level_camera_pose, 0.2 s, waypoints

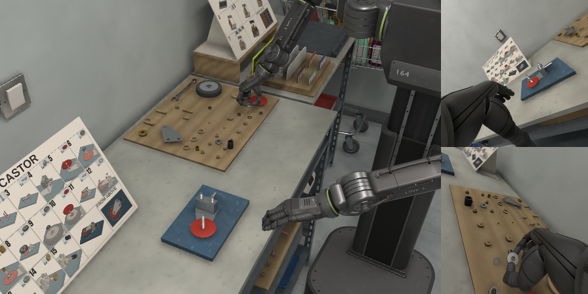R 100 894 1402, 2 98 -17, -100 1 -10, 9, tips 15 24 91, 15 53 91, 5 37 56, -9 35 49, -18 34 45. L 153 821 761, -29 96 3, 95 29 -11, 81, tips 13 10 103, 18 -89 104, 3 -90 105, -11 -90 102, -24 -88 86. Base. Camera 938, 0 61 79, 100 0 0
R525723600502598483400501490009t500500500i500500500m500500500r500500500l500500500 L538705440471596503595529489081t500500500i500500500m500500500r500500500l500500500 B500500500

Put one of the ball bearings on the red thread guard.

R520722586503598482401500485006t500502499i500498499
